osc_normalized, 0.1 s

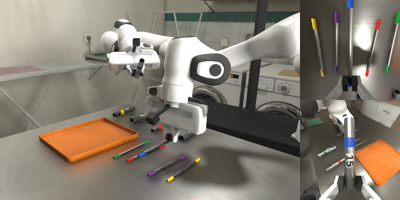R 567 -200 1041, 52 67 -53, 79 -61 0, 21. L 726 72 912, 15 -1 -99, -5 -100 1, 7. Camera 1345 492 1244, -75 -60 -29, -63 78 1

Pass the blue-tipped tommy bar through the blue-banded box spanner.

[-0.019, 0.017, -0.019, 0.000, 0.000, 0.000, 0.97, -0.096, -0.016, 0.099, -0.052, 0.006, -0.041, 1.00]
